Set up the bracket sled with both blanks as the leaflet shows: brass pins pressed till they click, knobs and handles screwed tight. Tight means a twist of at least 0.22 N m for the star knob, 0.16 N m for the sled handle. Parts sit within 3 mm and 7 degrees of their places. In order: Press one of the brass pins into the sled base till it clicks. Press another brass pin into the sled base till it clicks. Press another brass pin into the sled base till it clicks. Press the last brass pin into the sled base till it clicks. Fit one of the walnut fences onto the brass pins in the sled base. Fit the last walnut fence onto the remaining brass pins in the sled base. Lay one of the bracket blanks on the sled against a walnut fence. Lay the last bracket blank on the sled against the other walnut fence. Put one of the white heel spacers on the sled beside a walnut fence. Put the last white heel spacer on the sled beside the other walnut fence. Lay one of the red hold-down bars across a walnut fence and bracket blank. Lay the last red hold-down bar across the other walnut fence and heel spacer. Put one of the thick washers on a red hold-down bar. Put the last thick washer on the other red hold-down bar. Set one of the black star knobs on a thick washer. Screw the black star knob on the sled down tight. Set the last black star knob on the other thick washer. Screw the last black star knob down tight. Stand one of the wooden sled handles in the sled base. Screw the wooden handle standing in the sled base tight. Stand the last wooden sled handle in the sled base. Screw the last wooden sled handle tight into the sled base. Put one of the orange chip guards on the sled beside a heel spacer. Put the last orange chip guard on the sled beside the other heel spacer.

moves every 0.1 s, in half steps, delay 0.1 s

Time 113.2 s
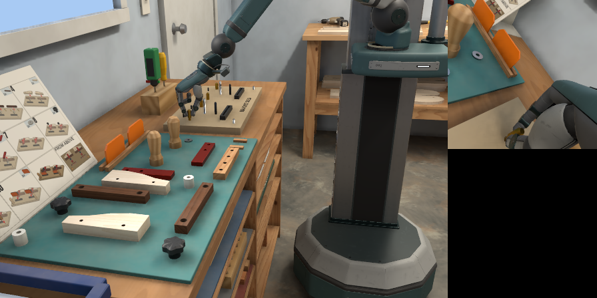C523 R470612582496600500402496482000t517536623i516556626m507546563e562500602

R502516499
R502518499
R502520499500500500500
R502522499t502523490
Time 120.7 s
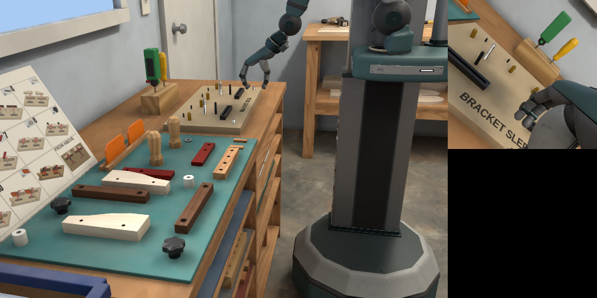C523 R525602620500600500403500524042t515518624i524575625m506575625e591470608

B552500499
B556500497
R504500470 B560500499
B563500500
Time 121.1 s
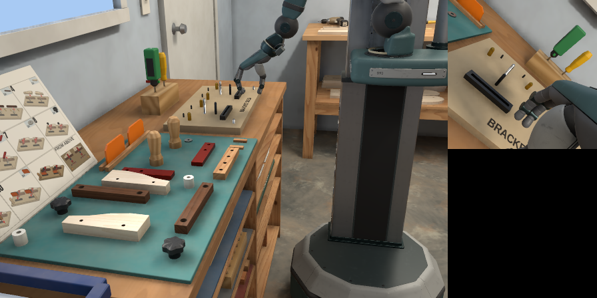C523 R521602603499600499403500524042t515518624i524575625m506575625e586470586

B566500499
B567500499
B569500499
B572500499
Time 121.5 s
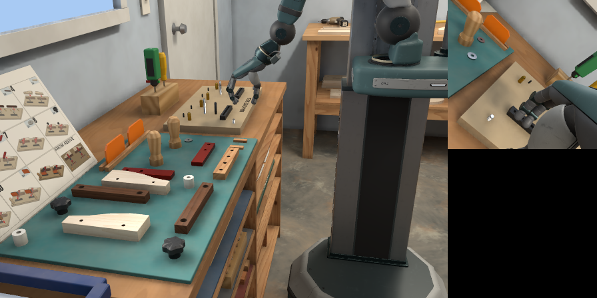C523 R514602578500600499403500524042t515518624i524575625m506575625e579470559

B573500497
B573500498
B572500499
B572500499
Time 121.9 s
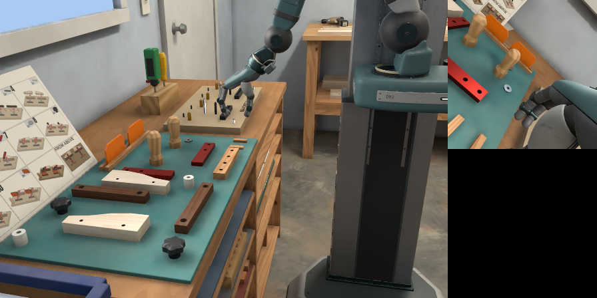C523 R507602547500600499403500525042t515518624i524575625m506575625e572470528

B571500500
B570500500
B569500499
B566500499
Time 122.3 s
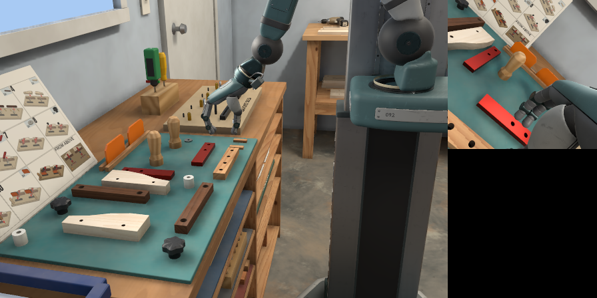C523 R495603510501600500403501525042t515518624i524575625m506575625e566469497

B561500499
B558500499
B555500500
B551500500
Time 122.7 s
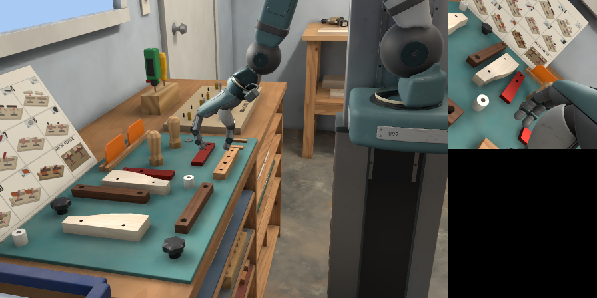C523 R491602484500600500403500526042t515518624i524575625m506575625e561468470

B547500499
R502502499 B542500499
B537500500
B531500500
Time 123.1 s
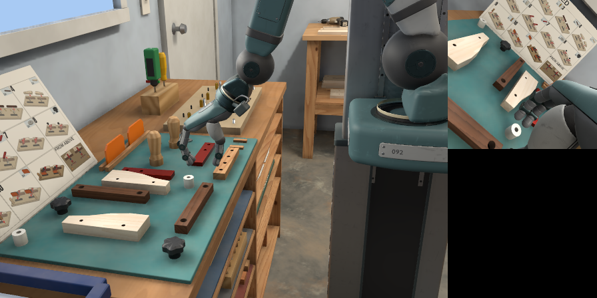C523 R486602464500600500403500526042t515518624i524575625m506575625e556468449

B526500499
B521500499
B515500500
B508500500
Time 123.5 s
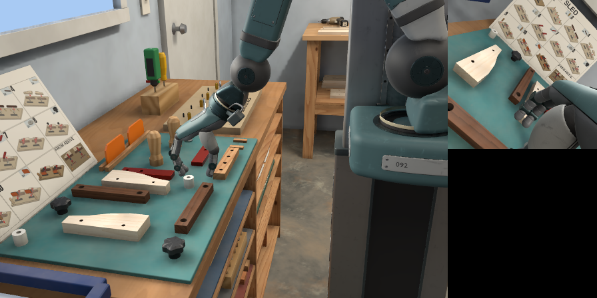C523 R484602452500600500403500526042t515518624i524575625m506575625e553468438

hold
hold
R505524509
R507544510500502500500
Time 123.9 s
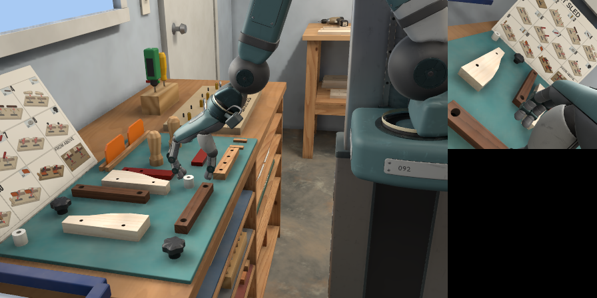C523 R483602450500600500403500526042t515518624i524575625m506575625e552468436

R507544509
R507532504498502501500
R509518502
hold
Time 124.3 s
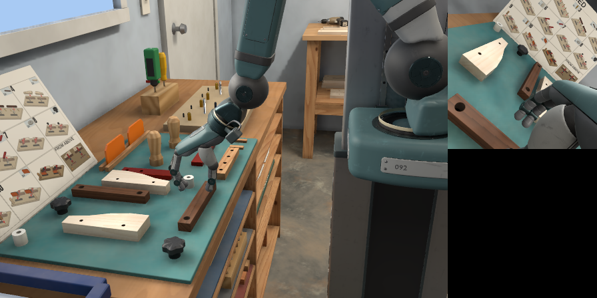C523 R483610452500600500404500527042t515518624i524575625m506575625e544473439

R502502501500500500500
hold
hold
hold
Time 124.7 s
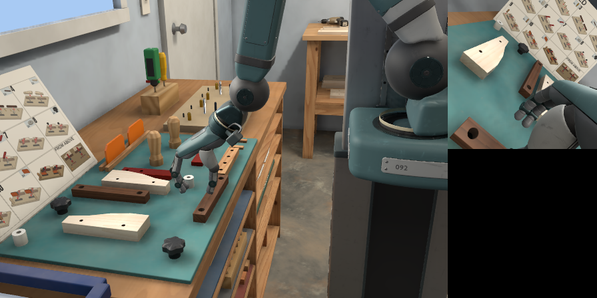C523 R484611452500600500404501528042t515518624i524575625m506575625e543473439

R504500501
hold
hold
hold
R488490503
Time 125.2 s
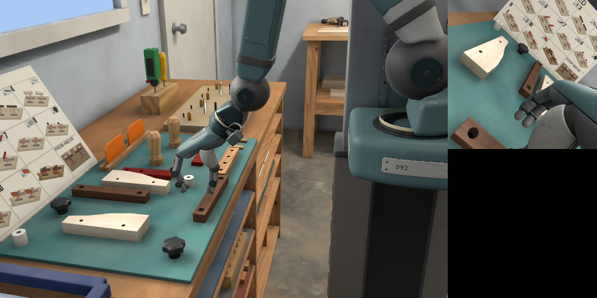C523 R484611452500600500404500528042t515518624i524575625m506575625e544473439

R477480506
R475478507
R481482505501498502500
R490490503
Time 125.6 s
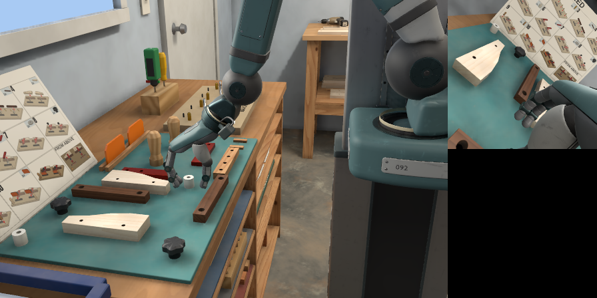C523 R480608452501600499404501528042t515518624i524575625m506575625e545472438

hold
R502500501
hold
hold
R504494501e475508507
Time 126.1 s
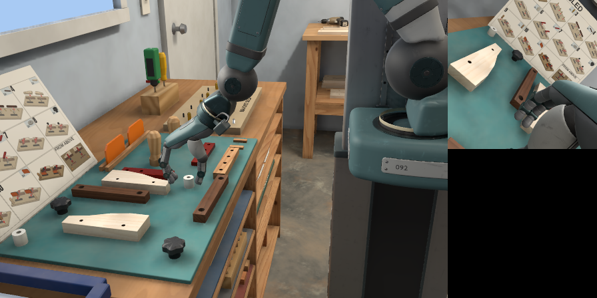C523 R478606453500600500404500527042t515518624i524575625m506575625e546472438

R502480501e475494507
R502466501e475482507
R504454501e481472505
R504448499e485468504
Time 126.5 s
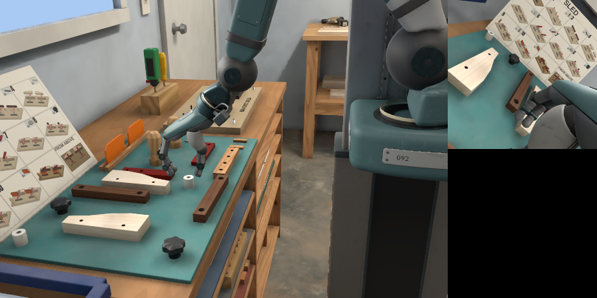C523 R478600453500600500404500527042t515518624i524575625m506575625e546467438

R504454499e479472506
R502458501e475474507
R502462501e471476508
R502464501e469478509
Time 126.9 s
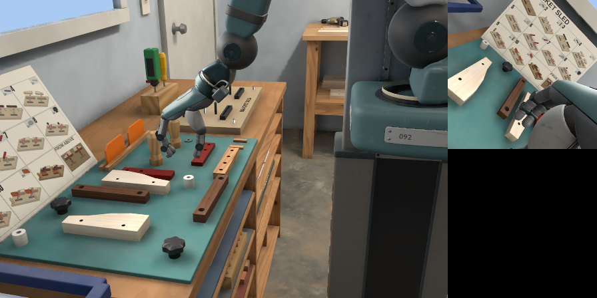C523 R478590453500600500404500527042t515518624i524575625m506575625e548457437

R504462501e471478508
R504460501e473476508
R504460501e471476508
R502466501e467478509
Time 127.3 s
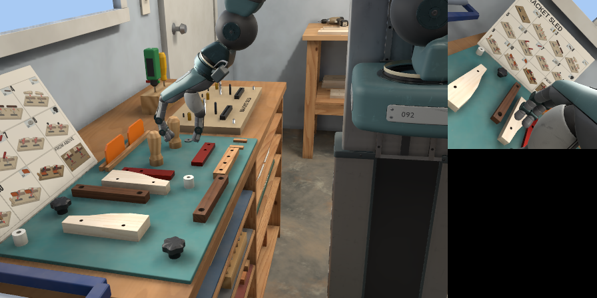C523 R478582453500600500404500527042t515518624i524575625m506575625e548448438

R502476501e461486511
Re463500510
R504498499
hold
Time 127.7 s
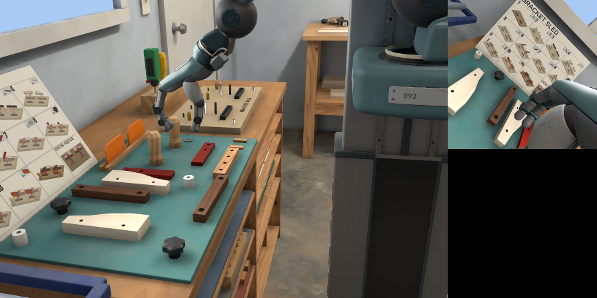C523 R478577453500600500404500527042t515518624i524575625m506575625e546442438

R504498501
hold
R502504501
R511524501
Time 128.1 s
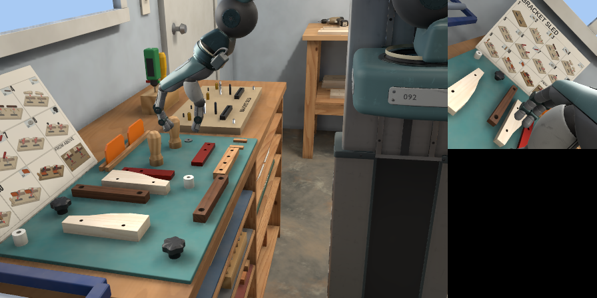C523 R478576453500600500404500527042t515518624i524575625m506575625e547442438

R521548500500502500500
R527568499
R529580498
R531582500500502500500
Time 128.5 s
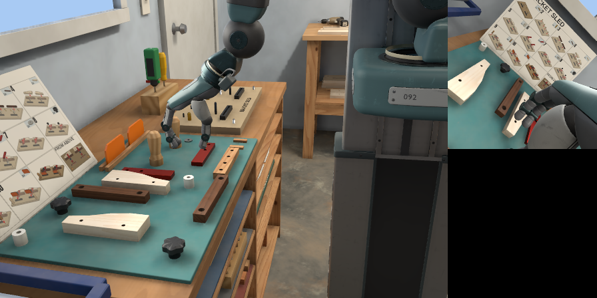C523 R482588453500600500404500528042t515518624i524575625m506575625e539447440

R531578500
R529570498
R525560499
R521550500
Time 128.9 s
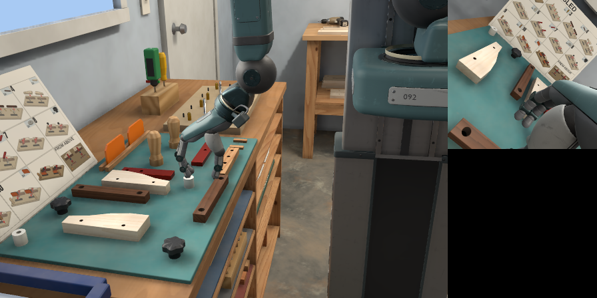C523 R487602452500600500404500529042t515518624i524575625m506575625e525461445

R517538501
R511522501
hold
hold
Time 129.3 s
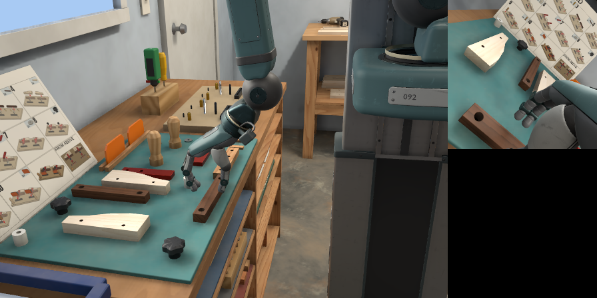C523 R490611452500600500404500529042t515518624i524575625m506575625e520469447

hold
R504520501
R504538501502498499500
R504540501
R504532501502498501500
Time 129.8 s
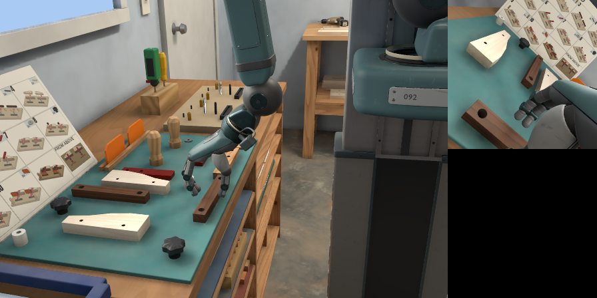C523 R490614452500600501404500528042t515518624i524575625m506575625e517473448

R504518501
hold
R504502501500500500500
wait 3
Rt500505500i500495500m500495500
hold
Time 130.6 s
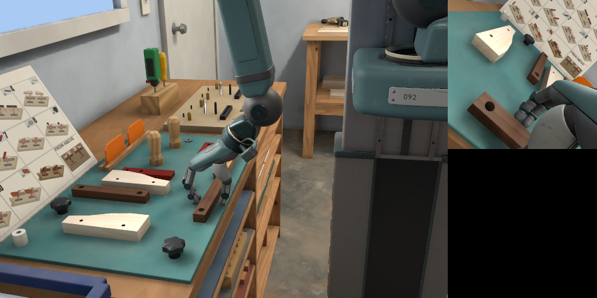C523 R490618452500600502404500527042t515518624i524575625m506575625e515477448

Rt500505500i500495500
Rt500504500i500495500m500495500
Rt500504500i500495500
Ri500495500m500495500
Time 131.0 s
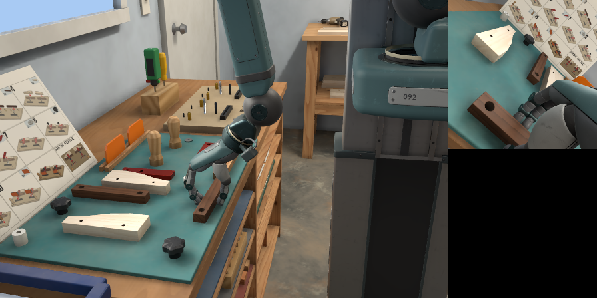C523 R490618452500600502404500527031t515524624i524570625m506570625e515477448

Rt500504500i500495500m500495500
Rt500504500i500495500m500495500
Rt500499500i500499500m500499500
Rt501512497i499495498m500496498
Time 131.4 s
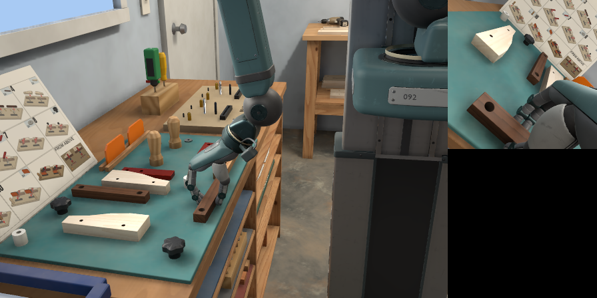C523 R490618452500600502404500527024t515526624i524565626m506565625e515477448

Rt502524492i498490496m499490495
Rt503533487i498485494m499486493
Rt503530488
Rt503530488i498484495m500485494
hold
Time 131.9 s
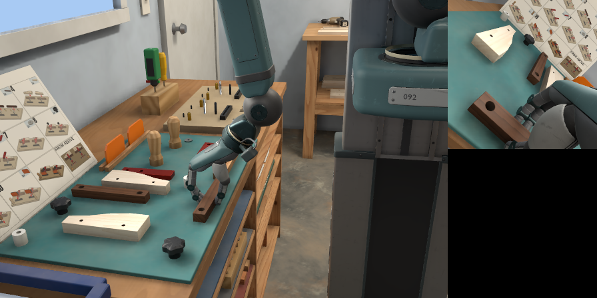C523 R490618452500600501404500527020t515529624i524563625m506564625e515477448

hold
hold
R500470500
R496436501
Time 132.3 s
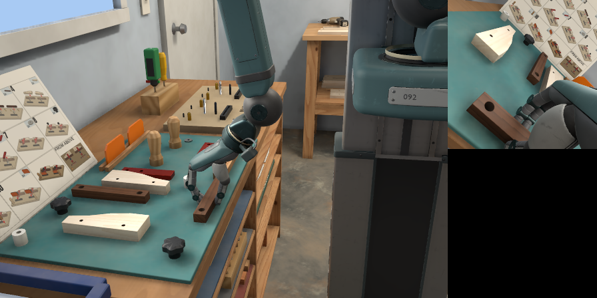C523 R490618452500600501404500527020t515529624i524563625m507564625e515477448

R488416503
R479408506
R473404508
R471406508
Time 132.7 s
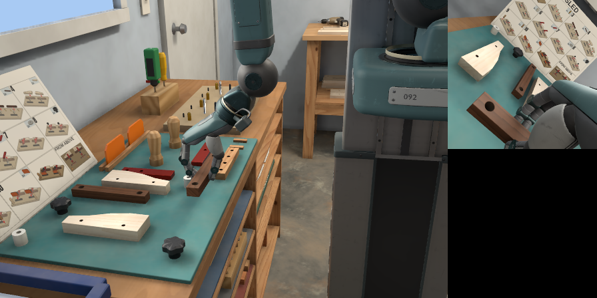C523 R486601453500600501404499527020t515529624i524563625m507564625e526460445

R469406509500498500500
R465408510
R455412510
R446422513
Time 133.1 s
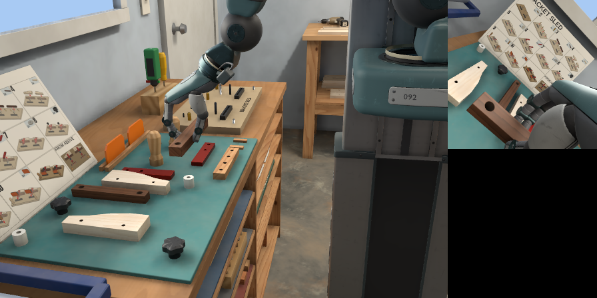C523 R479580454500600502404500526020t515529624i524563625m507564625e543444439

R430440516500498500500
R417460517
R410482519501498502500
R408498520
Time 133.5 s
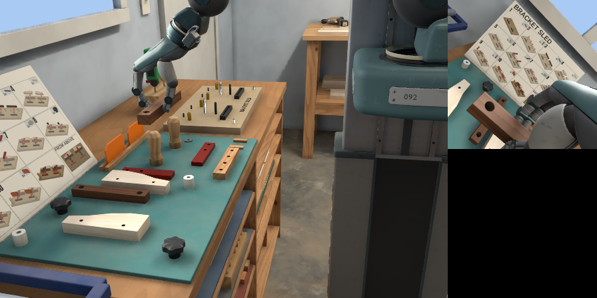C523 R466567457500600501403500525020t515529624i524563625m507564625e548441438

R417506517
R429508514501498502500
R445508511t504530488
R460508507
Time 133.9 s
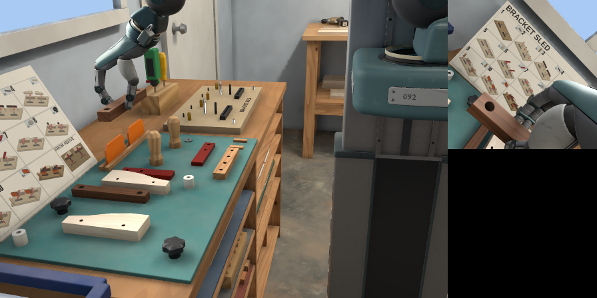C523 R444567461500600502403500524020t515529624i524563625m508564625e538448440

R480504503
hold
hold
hold
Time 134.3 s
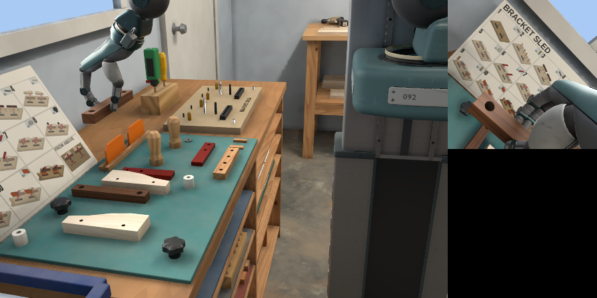C523 R438568462500600502403499524020t515529624i524563625m508564625e534451441

hold
hold
B499500500
B493500500
B485500500
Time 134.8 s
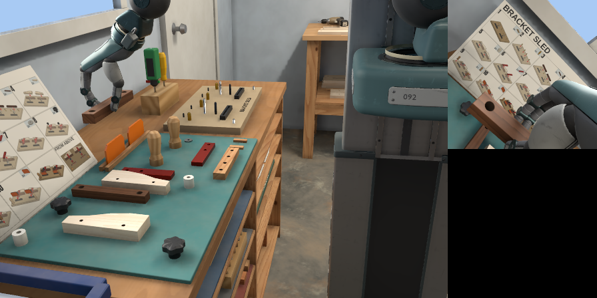C523 R438568463499600502403499524020t515529624i524563625m508564625e534451441

Rt505530488m498484492 B477500501
B470500501
B463500501
B456500501
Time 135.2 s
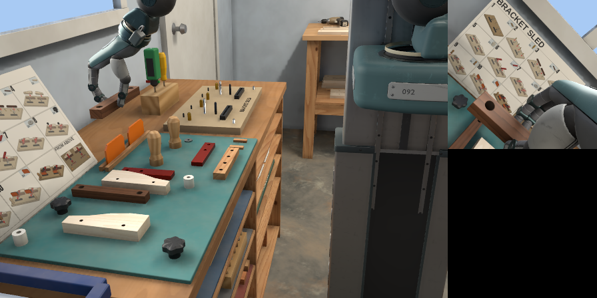C523 R441568471499600502403499524020t516529624i524564625m507563625e536451450

B450500501
Rt503530488m499486493 B444500501
B440500501
B437500502
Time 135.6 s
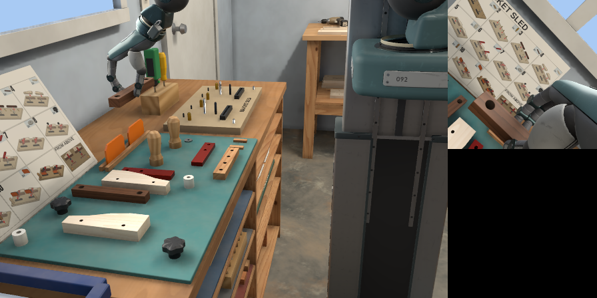C523 R446568492499600502403499523020t517529624i524564625m507563625e542451471

B434500502
B431500502
B430500501
B430500502
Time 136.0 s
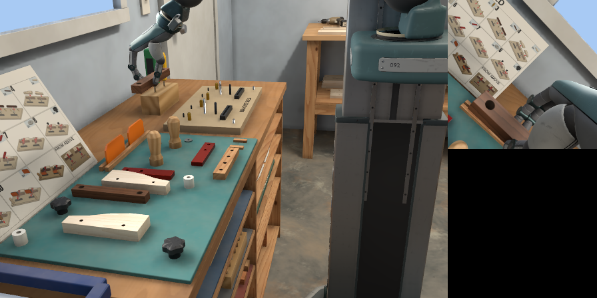C523 R453568519499600502403499523020t517529624i524564625m507563624e549451499

B430500502
B431500502
Rt502530488m499486494 B434500501
B438500502
